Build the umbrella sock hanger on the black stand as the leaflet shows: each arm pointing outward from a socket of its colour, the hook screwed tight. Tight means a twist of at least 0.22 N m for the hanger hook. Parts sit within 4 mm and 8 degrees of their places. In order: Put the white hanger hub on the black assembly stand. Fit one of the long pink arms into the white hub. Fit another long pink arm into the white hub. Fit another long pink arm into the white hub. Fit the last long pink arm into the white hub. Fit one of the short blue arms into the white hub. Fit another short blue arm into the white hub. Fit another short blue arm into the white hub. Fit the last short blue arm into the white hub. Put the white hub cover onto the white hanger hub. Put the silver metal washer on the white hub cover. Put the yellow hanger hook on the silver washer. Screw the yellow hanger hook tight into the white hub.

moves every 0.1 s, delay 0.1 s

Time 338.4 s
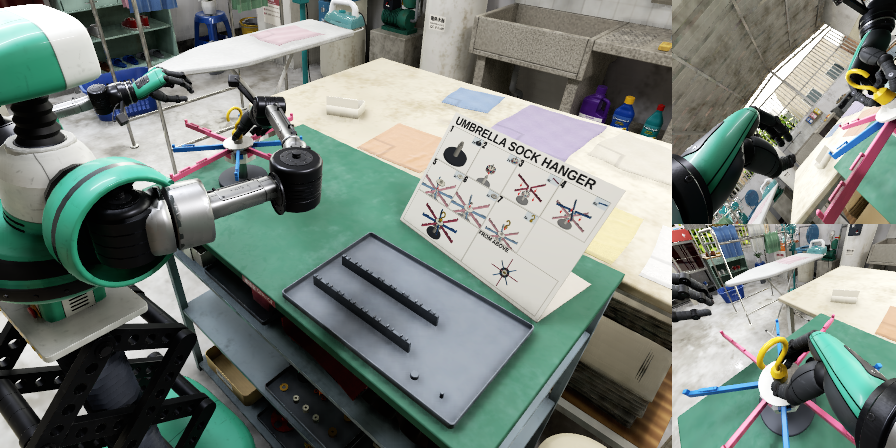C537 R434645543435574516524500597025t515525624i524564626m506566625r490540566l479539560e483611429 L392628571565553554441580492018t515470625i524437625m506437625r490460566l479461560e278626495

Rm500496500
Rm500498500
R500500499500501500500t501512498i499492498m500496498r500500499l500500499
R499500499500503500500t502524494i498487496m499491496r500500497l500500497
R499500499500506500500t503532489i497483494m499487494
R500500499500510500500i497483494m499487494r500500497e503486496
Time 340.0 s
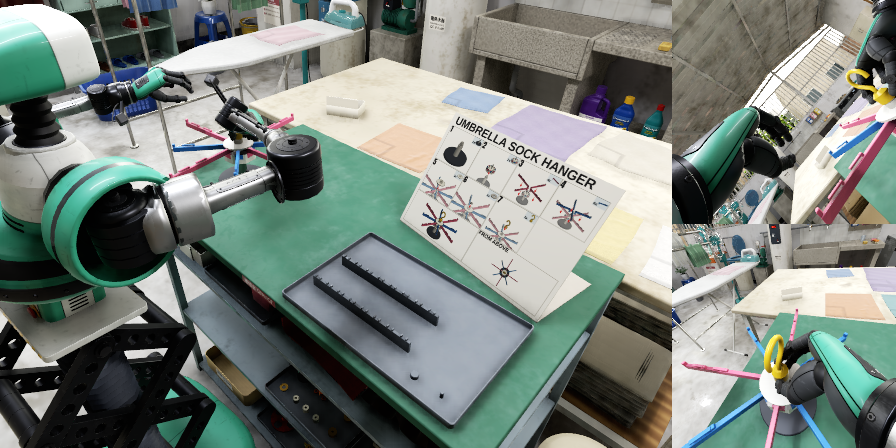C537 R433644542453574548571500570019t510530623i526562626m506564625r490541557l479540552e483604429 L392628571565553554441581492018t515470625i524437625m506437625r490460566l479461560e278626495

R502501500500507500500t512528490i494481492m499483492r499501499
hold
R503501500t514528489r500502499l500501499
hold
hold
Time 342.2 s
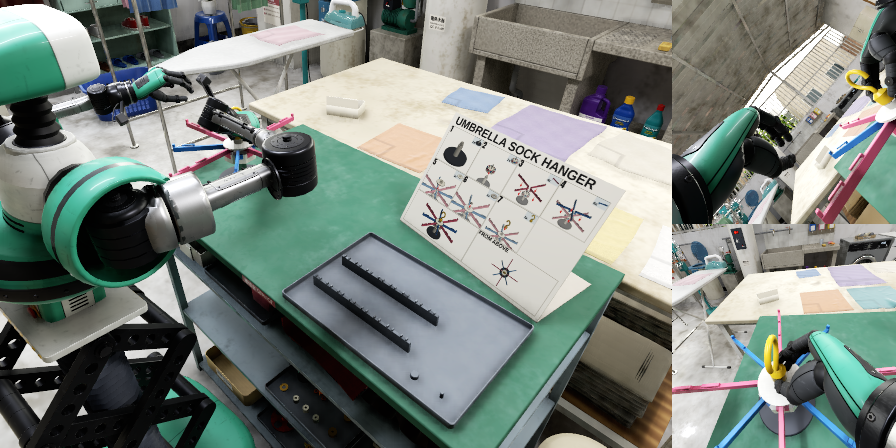C537 R434645542466574558586500551018t511529623i524562626m507562625r490543556l478542550e479605434 L392627571565553554441580492018t515470625i524437625m506437625r490460566l479461560e278626495

R499501502500510500500
R499499504501507500500i488475487m498486493
hold
Rt516537483i489474487
Ri494474488m500489495
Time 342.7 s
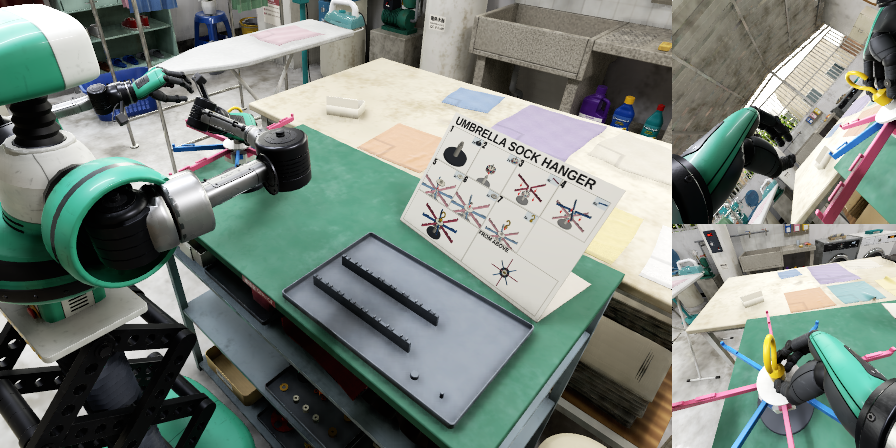C537 R434645541473574561592500540015t514529623i524562626m505556622r490543556l478542550e477604436 L392627570565553554441580492018t515470625i524437625m506437625r490460566l479461560e278626495

Ri496475489m501492497
hold
hold
Rt513537482i495474487
hold
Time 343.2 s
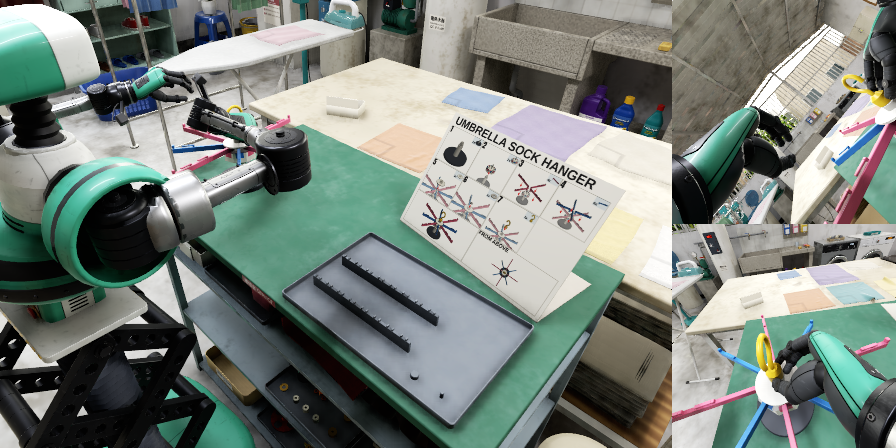C537 R434645541473574562592500540015t516529624i526562626m506556623r490543556l478542550e477605437 L392627570565553554441580492018t515470625i524437625m506437625r490460566l479461560e278626495

hold
Ri499477490m499493497
Rt509535483m500502501
Rt506524491i501484494m500503501
R499500504t502505499i501496499m500501500
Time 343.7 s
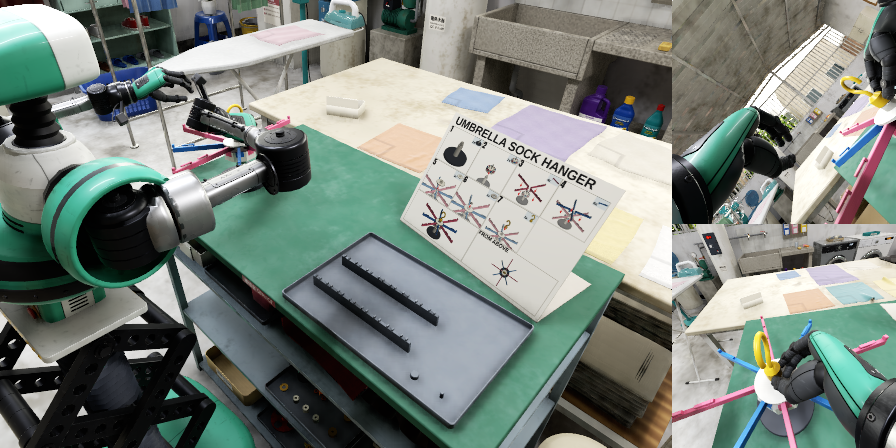C537 R434645541474574562592500539010t518531623i520561625m505551621r490543556l478542550e477605437 L392627570565553554441580492018t515470625i524437625m506437625r490460566l479461560e278626495

Rt500499500i499500500
Rt501499500i499501500m500500499
Rt501499500i499502500m500502500
Ri500503500m501503501
Rt501495500i500508500m501514503r500499502l500499501
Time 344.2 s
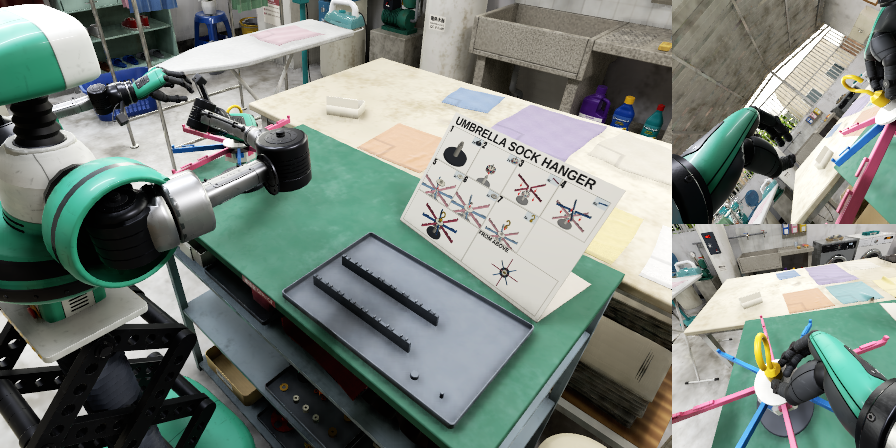C537 R434645541474574562592500539015t517527624i519563625m505551619r490543556l478542550e477605437 L392627570565553554441580492018t515470625i524437625m506437625r490460566l479461560e278626495

Rt500489500i502514500m501525505r500496504l501498505
Rt499487500i503512500m501528505r500499505l500498504
Rt498492500i503506500m501520503r500499503l501498506
Rt499499500i502501500m500506501r500501505
Rm500499500l501500504
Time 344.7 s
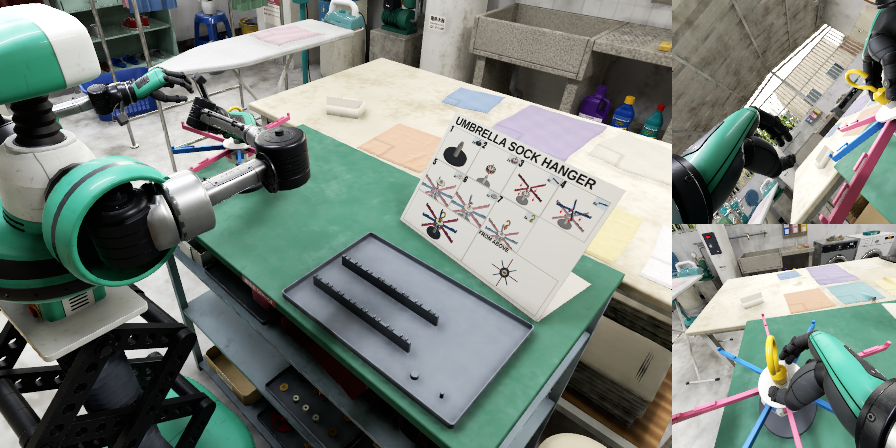C537 R434645542474574562592500539049t516514624i522577625m507580625r490541561l478539556e477605437 L392628571565553554441580492018t515470625i524437625m506437625r490460566l479461560e278626495

Ri501500500m500496500l500500502
Rr500500502l500500502
hold
Rr500499501
Rr500499501
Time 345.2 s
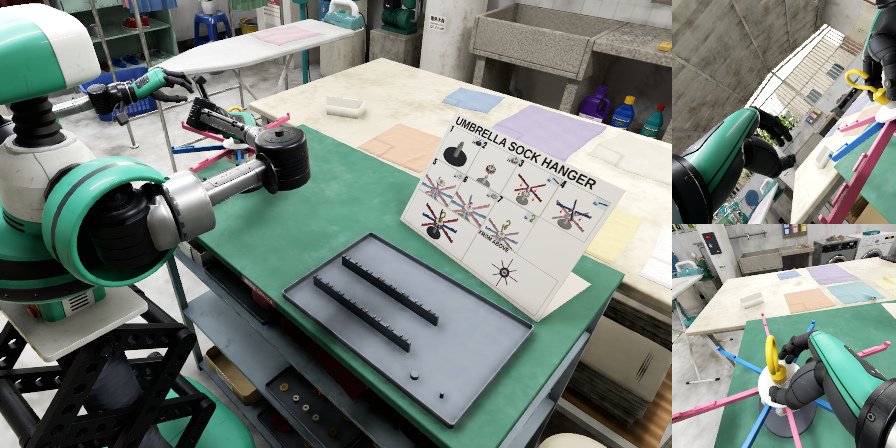C537 R434645542474574562592500539045t516516624i524576625m507576625r490541565l478539560e477605437 L392628571565553554441580492018t515470625i524437625m506437625r490460566l479461560e278626495

hold
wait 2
Rt499496500i500505500m500505500
Rt499490500i500510500m500510500
Rt500488500i500512500m500513500
hold
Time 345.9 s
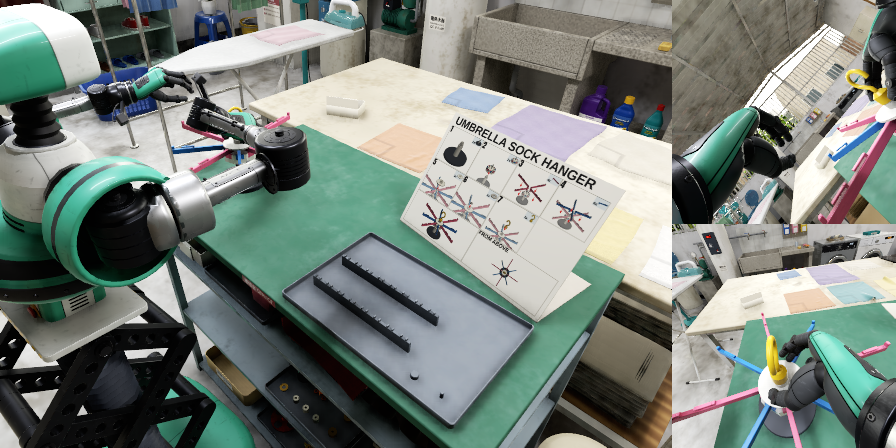C537 R434645542474574562592500539062t515508624i524585625m507585625r490540566l478539560e477605437 L392628571565553554441580492018t515470625i524437625m506437625r490460566l479461560e278626495

hold
hold
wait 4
R500499500499499500500
R500497500498496499500
R500495500497494498500
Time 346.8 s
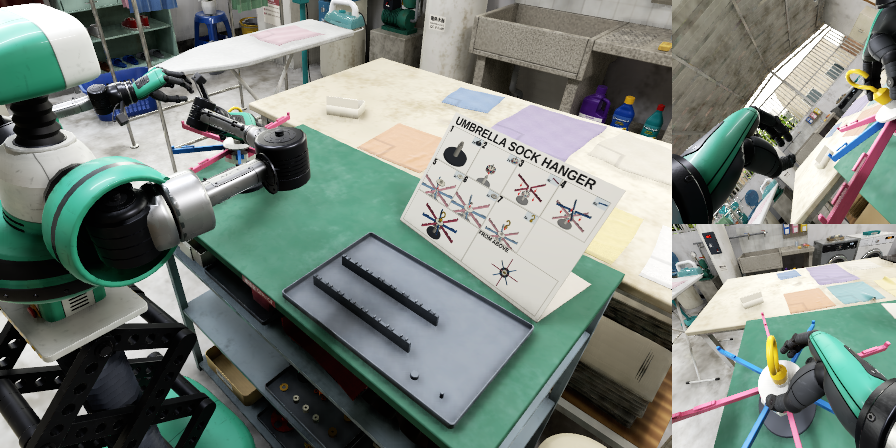C537 R434645542472575560591500541071t515504624i524589625m507590625r490540566l478539560e477604437 L392628571565553554441580492018t515470625i524437625m506437625r490460566l479461560e278626495

R500495501497492498500
R500495501496490498500
R501494501496490498500
R500494500496490497500
R499494500496490497500e501491498
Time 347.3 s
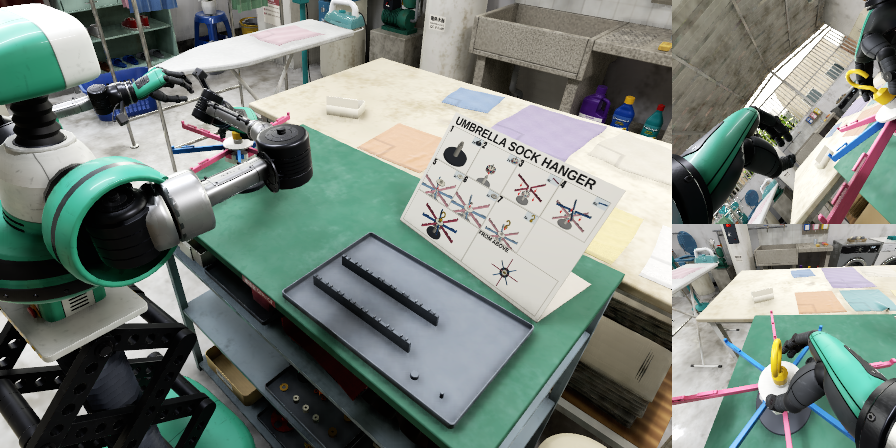C537 R433642542467579551584500554071t515504624i524589625m507590625r490540566l478539560e479602435 L392628571565553554441580492018t515470625i524437625m506437625r490460566l479461560e278626495

R499494501496490497500
R500494501496490497500
R500495501496490497500
R500494501497490497500
R500494501497490497500
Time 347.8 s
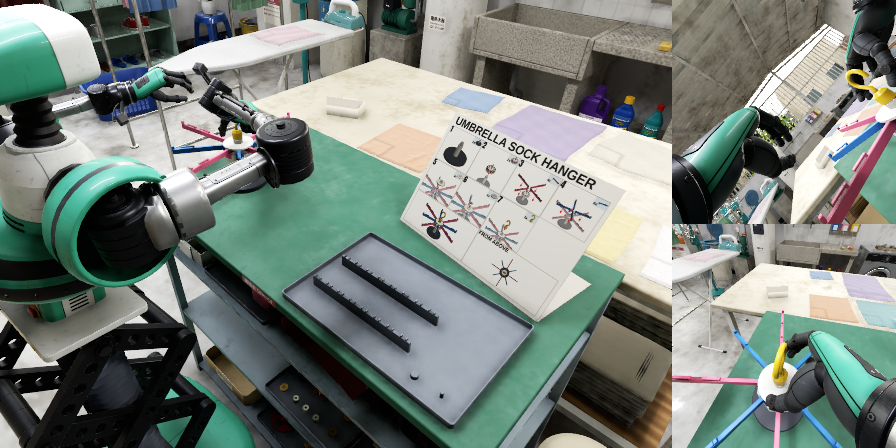C537 R433640542464585539573500568071t515504624i524589625m507590625r490540566l478539560e479599434 L392628571565553554441580492018t515470625i524437625m506437625r490460566l479461560e278626495

R500494500497490497500
R499494500497490497500
R499495501497490496500
R499495501497490496500
R499495501497491496500
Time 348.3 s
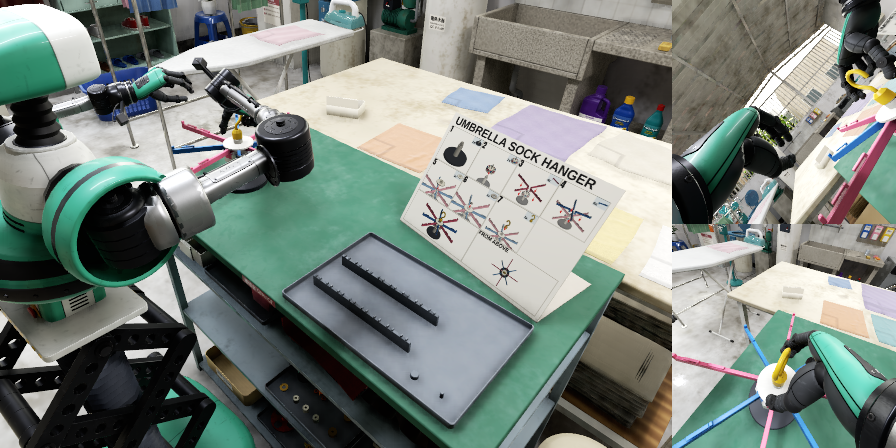C537 R433638542463589528560500580071t515504624i524589625m507590625r490540566l478539560e478597435 L392628571565553554441580492018t515470625i524437625m506437625r490460566l479461560e278626495

R499495500497491495500e496491503
R499495500496491495500e495491504
R499495501496491494500
R499497501497491494500
R498496501497491494500
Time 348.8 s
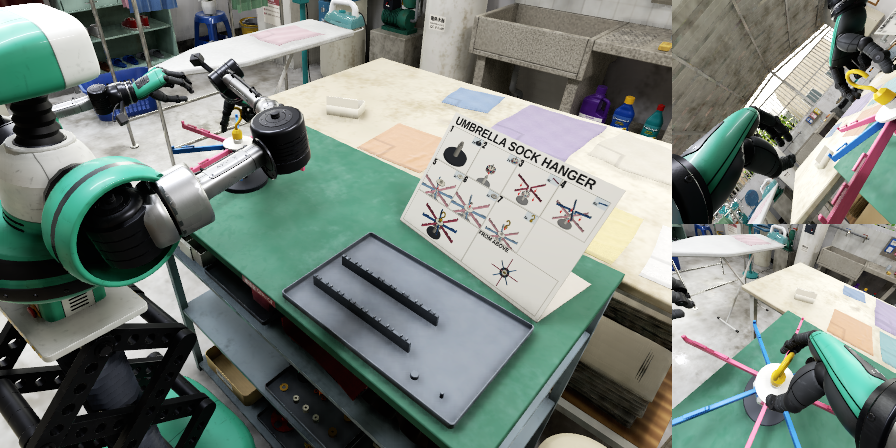C537 R432636542468593517547500588071t515504624i524589625m507590625r490540566l478539560e476594436 L392628571565553554441580492018t515470625i524437625m506437625r490460566l479461560e278626495

R498496500497492494500
R498495500498492494500
R499496500498491494500
R499496501498491493500
R499497501498492493500
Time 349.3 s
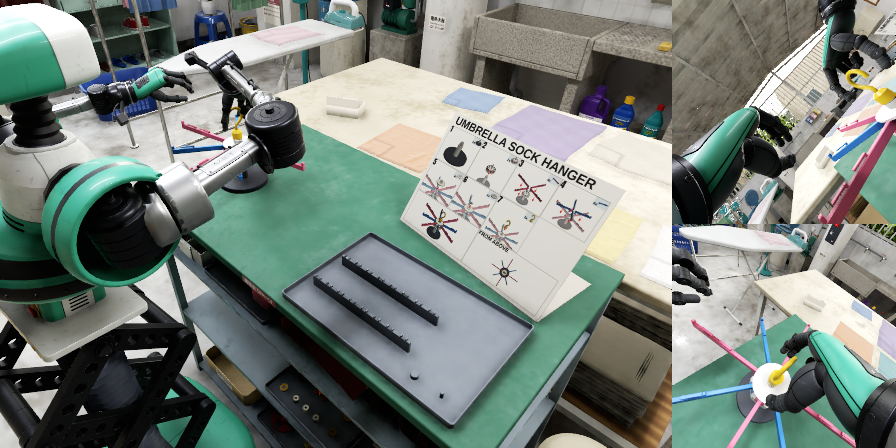C537 R432634542476597508532500595071t515504624i524589625m507590625r490540566l478539560e474593439 L392628571565553554441580492018t515470625i524437625m506437625r490460566l479461560e278626495

R498496500498492494500
R498496500498491494500
R498496500498491493500
R499497500499492493500
R499496500499492493500
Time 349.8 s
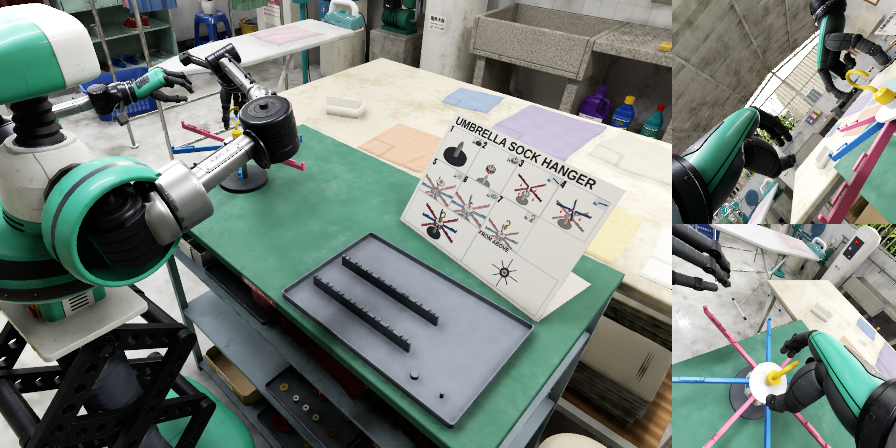C537 R432632542487599502518500598071t515504624i524589625m507590625r490540566l478539560e471591441 L392628571565553554441580492018t515470625i524437625m506437625r490460566l479461560e278626495

R498496500499491493500
R498496500499491494500
R499497500500492494500
R499498500500494495500
hold
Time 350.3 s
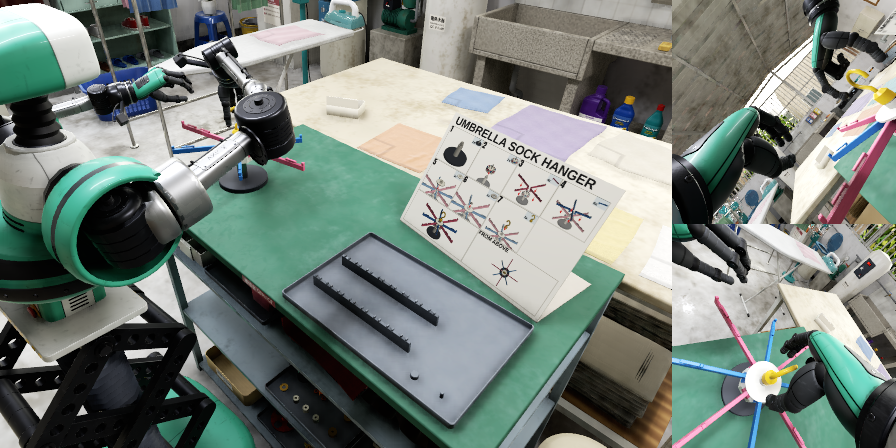C537 R431631542499600500503500600071t515504624i524589625m507590625r490540566l478539560e469590442 L392628571565553554441580492018t515470625i524437625m506437625r490460566l479461560e278626495

hold
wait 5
R500498500t500507500i500496500m500496500
R500497501t500512500i500490500m500490500
R500497501t500514500i500488500m500488500
Rt499512500i500488500m500488500
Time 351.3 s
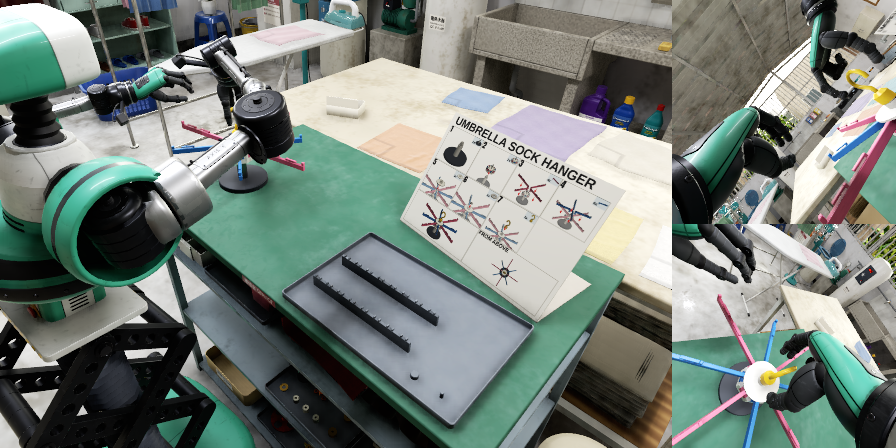C537 R431630543500600500502500600056t515512624i524583625m507584625r490540566l478539560e469590442 L392628571565553554441580492018t515470625i524437625m506437625r490460566l479461560e278626495

Rt500502500i500499500m500499500
Rt501514498i499493499m499494499r500500498l501500498
R501499500500503500500t500501500i500496500m500496500r500500501l501500500
R501499500500506500500t500502500r500500501
R500500500500508500500t500502500m500498500r500500501e497493500
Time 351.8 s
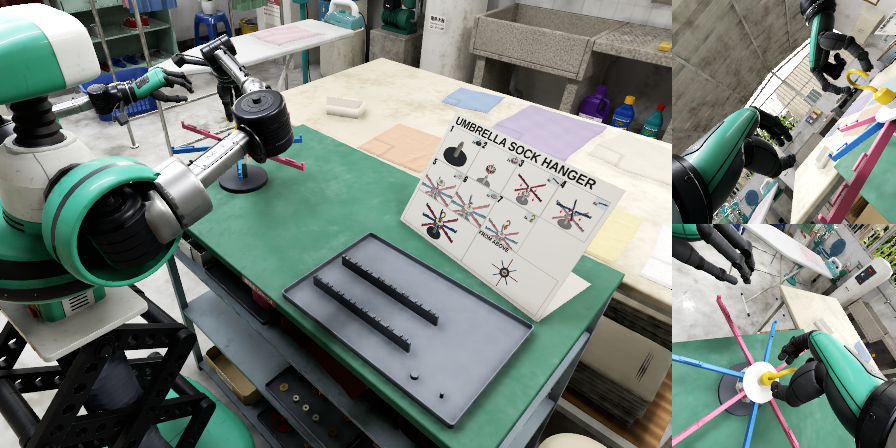C537 R432630543500600500504500600034t516524623i523572625m506573625r490540566l479539559e469590442 L392628571565553554441580492018t515470625i524437625m506437625r490460566l479461560e278626495

R499500500500509500500t501518496i499492498m500493498r500500497l500500498
R500500500500509500500t500501500i500498500m500498500r500500499l500500499
R500500500500508500500t499494502i500502501m500501501r500500501l500500501
R500499500500506500500t500487502i501505501r500500502l500500501
R499499500500504500500t500492501
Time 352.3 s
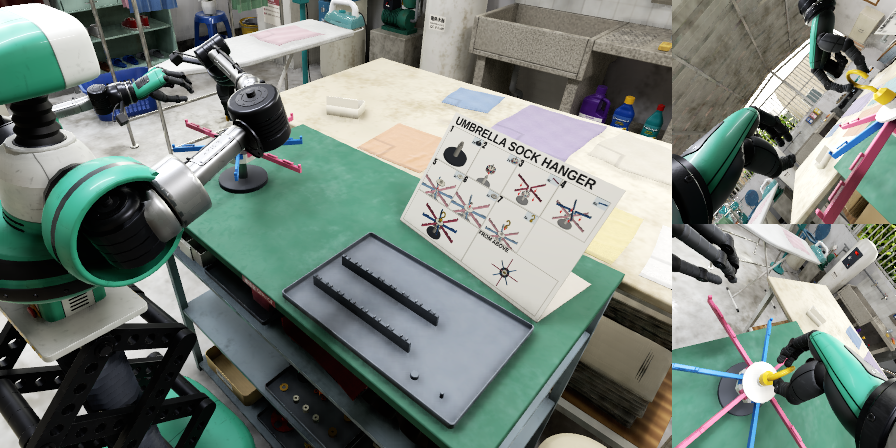C537 R432630543500600500519500598031t515525624i523570626m506571625r490540566l479539559e467587443 L392628571565553554441580492018t515470625i524437625m506437625r490460566l479461560e278626495

R500500500t500498500
Rt500501500
hold
hold
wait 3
R500499500500503500500
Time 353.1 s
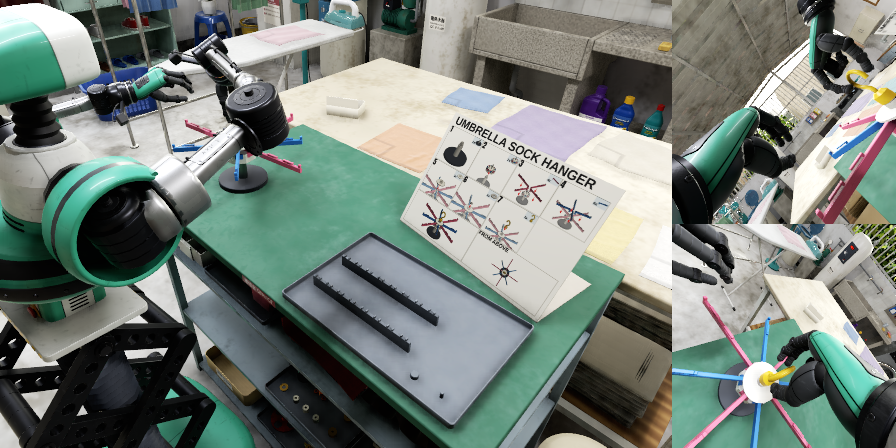C537 R432630543500600500521500598036t515522624i524572625m506572625r490540566l479539560e467587443 L392628571565553554441580492018t515470625i524437625m506437625r490460566l479461560e278626495

R500499500500506500500
R499499500500507499500
R500500500500507499500
R500500500500506500500m500499500
R500500500500506500500
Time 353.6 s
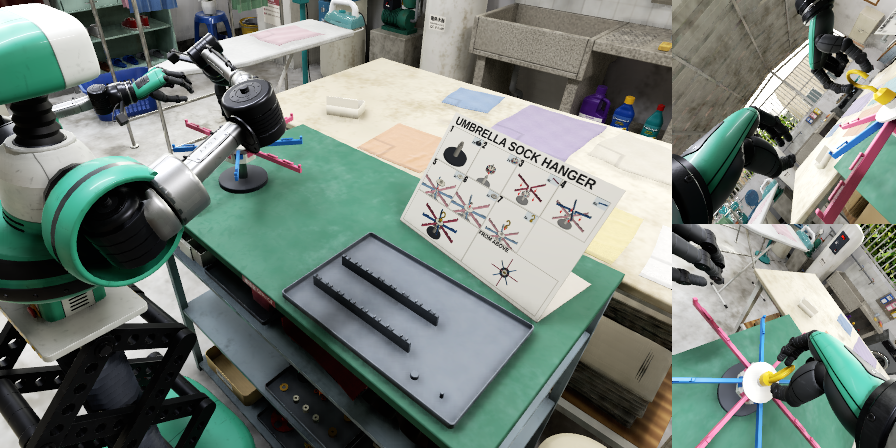C537 R431630543500600500531500595036t514521624i524572625m507573626r490540566l479539560e465586444 L392628571565553554441580492018t515470625i524437625m506437625r490460566l479461560e278626495

R500500500500504500500
Rt501501500
Rm499498499
Rt502501500
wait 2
Rt503502500
hold
Rm500498499
Rm500497499
Rt503502500
R500499500500502500500
R500499500500504500500
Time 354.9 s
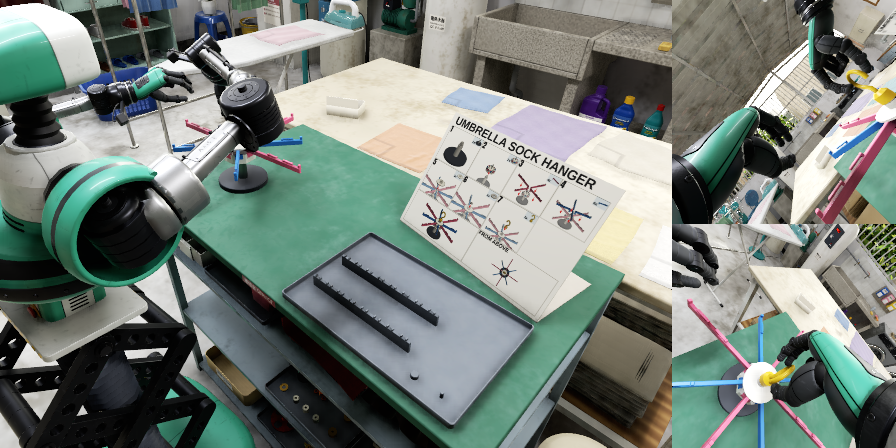C537 R431630543500600500535500594036t514521624i524572625m507572625r490540566l479539560e464586445 L392628571565553554441580492018t515470625i524437625m506437625r490460566l479461560e278626495

R500500500500505500500t503503500m499497500
R500500500500506500500
R500500500500506500500
R500500500500507500500t504504500m499496499
hold
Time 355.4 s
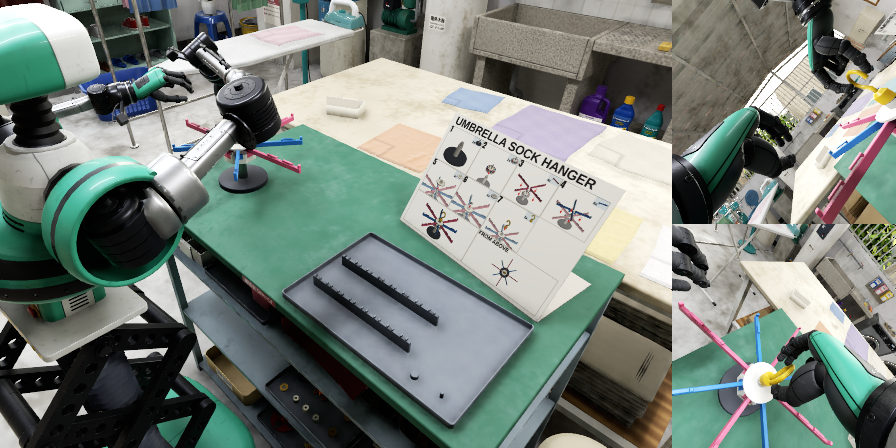C537 R431630544500600500544500590037t513520625i524572625m507573626r490540566l479539560e462585446 L392628571565553554441580492018t515470625i524437625m506437625r490460566l479461560e278626495

R501500499500503500500t506505499m499495499
R501500499
Rt507505499
Rt508505499
Rt508506499m499494498
Rt508506500
Rm498493498
Rt508507500
Rt509507499
hold
R501500500500502500500t509508499m499492498
R501500500500503500500t509508499
